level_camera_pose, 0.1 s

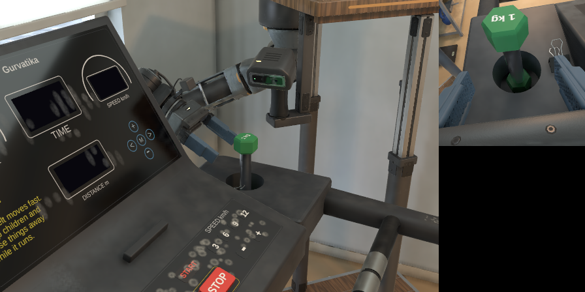R -3 482 1050, 78 51 -36, -42 -1 -91, 94. Camera 1587, -1 42 91, 100 2 0
R499620513578551464458499409094

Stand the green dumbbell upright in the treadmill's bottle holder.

R495614514578551464458500409094
